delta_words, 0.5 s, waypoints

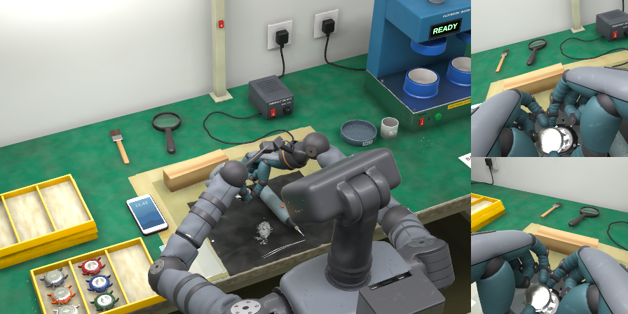R 15 1242 1415, -49 82 -31, -56 -2 83, 28, tips 16 14 124, 16 69 125, 6 45 65, -10 42 58, -22 41 53. L 8 1245 1407, 32 92 23, 58 0 -82, 20, tips 17 -22 107, 17 -70 109, 6 -44 68, -10 -42 60, -22 -40 54. Camera 1337, 0 63 78, 100 0 0

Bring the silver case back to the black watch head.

R right 0 tipaway 0 close 14t501506499i501493499m500500500r500500500l500500500 L right 0 cw 1 open 3t500503500i500498500m500500500r500500499l501500500
